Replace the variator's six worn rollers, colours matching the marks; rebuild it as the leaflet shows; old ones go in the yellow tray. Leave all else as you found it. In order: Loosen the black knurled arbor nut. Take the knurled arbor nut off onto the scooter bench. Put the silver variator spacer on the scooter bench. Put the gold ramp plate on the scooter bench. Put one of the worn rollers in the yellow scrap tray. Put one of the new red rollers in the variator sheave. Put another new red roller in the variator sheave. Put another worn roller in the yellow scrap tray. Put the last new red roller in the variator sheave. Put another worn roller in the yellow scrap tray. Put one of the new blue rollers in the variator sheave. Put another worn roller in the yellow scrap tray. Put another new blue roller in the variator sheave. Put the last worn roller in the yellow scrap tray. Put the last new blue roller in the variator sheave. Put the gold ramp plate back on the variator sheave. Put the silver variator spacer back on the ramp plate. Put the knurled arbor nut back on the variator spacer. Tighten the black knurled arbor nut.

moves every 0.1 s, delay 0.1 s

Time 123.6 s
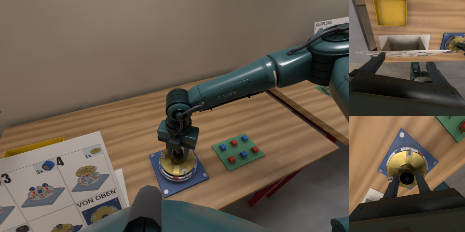C545 R500621323500600500587500450043e569535318 L408551296500600500599500514110e365528242 E492545

R500500500500556500500
R500500500500557500500
R500500500500557500500e499500500
R500500500500557500500
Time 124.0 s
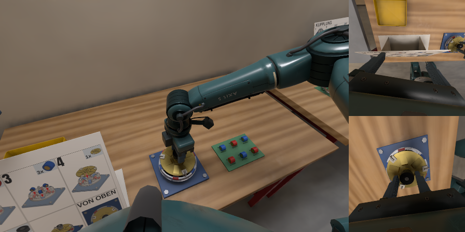C545 R500621323500600500517501402043e569535318 L408551296500600500599500513110e365529242 E492545

R500500500500557500500
R500500500500557500500e500499500
R500500500500557500500
R500500500500557500500
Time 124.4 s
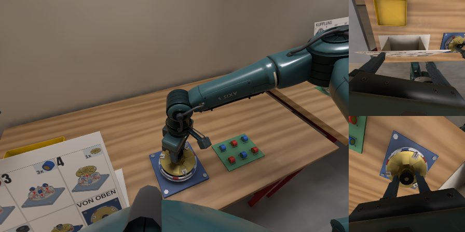C545 R500621323500600501444500417043e568535318 L408551296500600500599500514110e365528242 E492545

R500500500500557500500e500499500
R500500500500557500500
R500500500500557500500
R500500500500557500500e500499500
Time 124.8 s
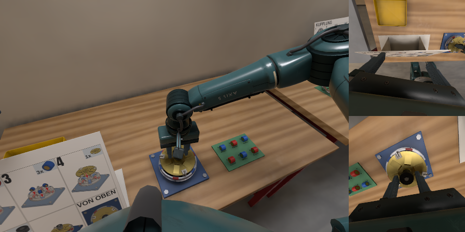C545 R500621323500600500400500501043e569535318 L408551296500600500599500514110e365528242 E492545

R500500500500557500500
R500500500500557500500
R500500500500556500500e499499500
R500500500500553500460
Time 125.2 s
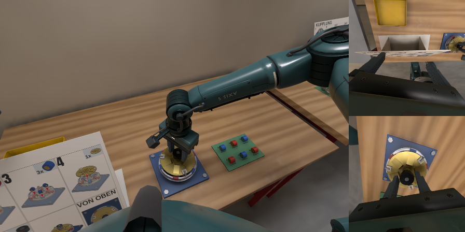C545 R500621323500600501437499578043e568535318 L408551296500600500599500514110e365528242 E492545

R500500500500533500460
R500500500500511500460
R500500500500501500465
R500500500500496500500
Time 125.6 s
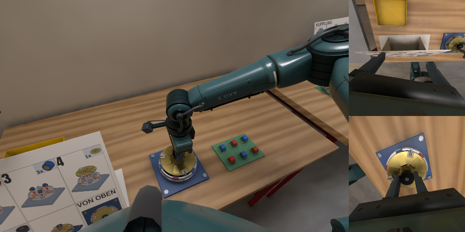C545 R500621323500600501473499596035e568535318 L408551296500600500599500514110e365528242 E492545

R500500500500475500500
R500500500500454500500
R500500500500445500500e499499500
R500500500500443500500
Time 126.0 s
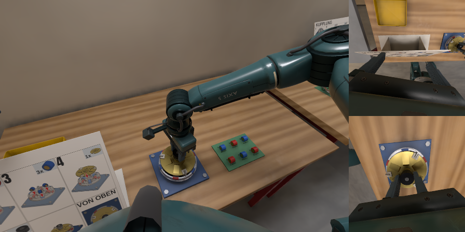C545 R500621323500600501440499580034e569535318 L408551296500600500599500514110e365528242 E492545

R500500500500442500500
R500500500500443500500
R500500500500443500500e499498500
R500500500500442500500
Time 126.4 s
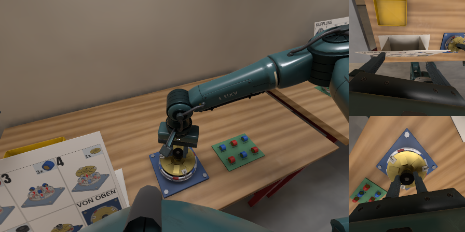C545 R500621323500600500400500493034e569535318 L408551296500600500599500514110e365528242 E492545

R500500500500443500500
R500500500500443500500
R499500500500443500500
R499500500500443500500e499496500
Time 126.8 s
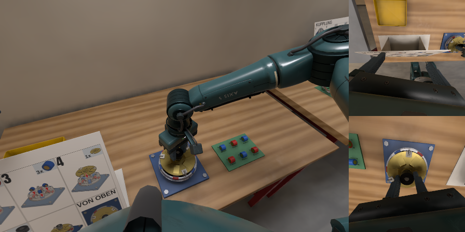C545 R500621323500600500433500426034e569535318 L408551296500600500599500514110e365528242 E492545

R499500500500443500500
R499500500501443500500
R499500500500442500500
R499500500500442500500
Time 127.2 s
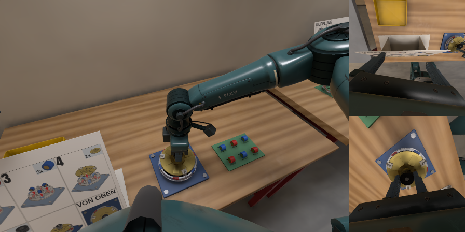C545 R500621323500600500525500403034e568535318 L408551296500600500599500514110e365528242 E492545

R499500500500443500500
R499500500500443500500e500497500
R499500499500443500500
R499500499500442500500
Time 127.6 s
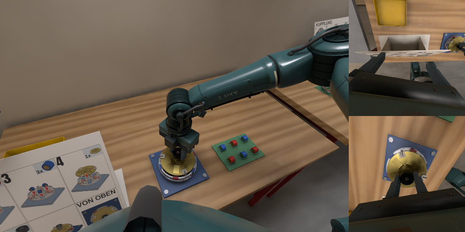C545 R500621323500600501591500458034e568534318 L408551296500600500599500513110e365528242 E492545

R500500499500442500500
R500500499500443500500
R500500499500443500500e499498500
R500500499500443500500
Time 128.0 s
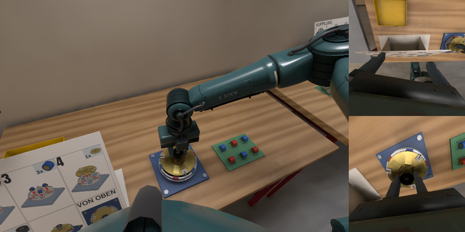C545 R500621323500600501590500543034e569535318 L408551296500600500599500514110e365528242 E492545

R500500499500443500500
R500500499500447500500
R500500500500467500500
R500500500500488500500
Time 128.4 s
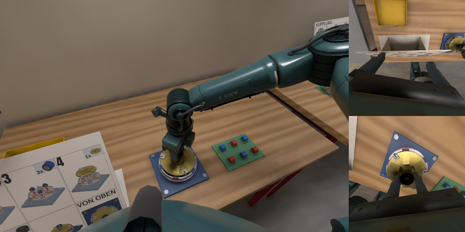C545 R500621323499600500532500595034e569535318 L408551296500600500599500514110e365528242 E492545

hold
hold
R500500500500500500510
R500500500500500500509
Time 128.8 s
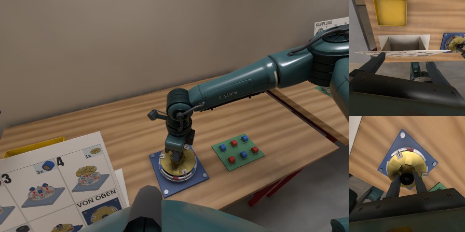C545 R500621323499600500528500596036e569535318 L408551296500600500599500514110e365528242 E492545

hold
R500500500
R500500500500504500500
R500500500500525500500
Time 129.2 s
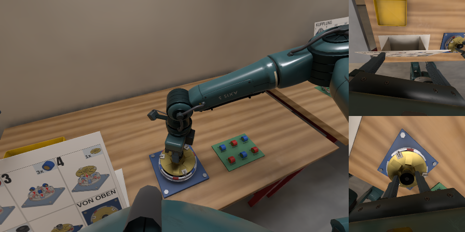C545 R500621323500600500528500596043e569535318 L408551296500600500599500514110e365528242 E492545

R500500500500546500500e499497500
R500500500500555500500
R500500500500557500500
R500500500500557500500
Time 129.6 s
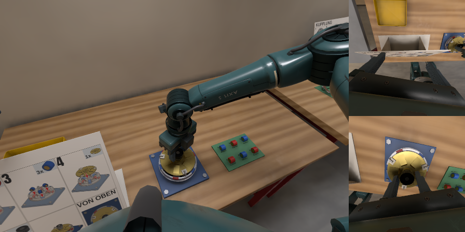C545 R499621323500600501576500565043e568535318 L408551296500600500599500514110e365528242 E492545

R500500500500557500500e500498500
R500500500500557500500
R500500500500557500500
R500500500500557501500e499500500
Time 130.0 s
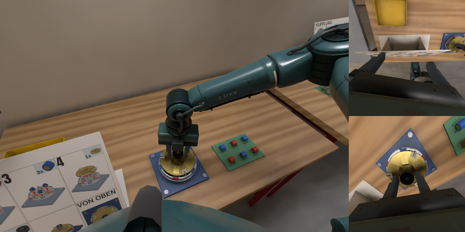C545 R500621323500600501598500483043e568535318 L408551296500600500599500514110e365528242 E492545

R500500500500558501500
R500500500500557500500
R501500500500557500500e498500500
R500500500500557500500
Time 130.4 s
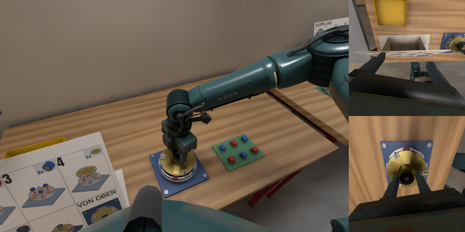C545 R500621323500600501549501413043e569535318 L408551296500600500599500514110e365529242 E492545

R500500500500557500500
R500500500500557500500e500499500
R500500500500557501500
R500500500500557501500
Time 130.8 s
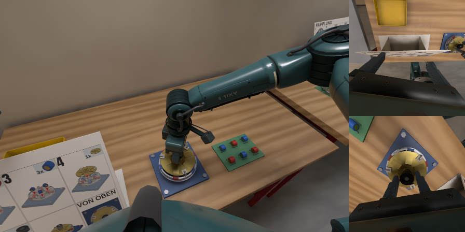C545 R500621323500600501454501411043e569535318 L408551296500600500599500514110e365528242 E492545

R500500500500557500500e499499500
R500500500500558500500
R500500500500558500500
R500500500499557500500e499499500
